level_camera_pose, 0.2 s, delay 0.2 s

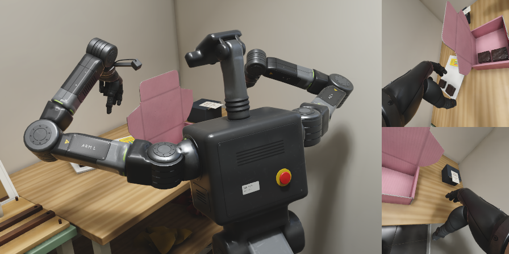R 138 558 1563, 0 100 0, -43 0 91, 96, tips 15 -12 123, 21 106 124, 4 106 125, -13 107 122, -28 104 102. L -291 446 1374, -19 98 -1, -10 -3 -99, 76, tips 15 -1 124, 23 -92 126, 7 -92 125, -10 -40 66, -21 -39 60. Base. Camera 701, -3 37 93, 100 8 0
R535640641500600500457500591096t500500500i500500500m500500500r500500500l500500500 L427611593481598499490497401076t500500500i500500500m500500500r500500500l500500500 B500500500

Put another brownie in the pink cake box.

R534639641500600500457500590096 L409624607477597494513497401075
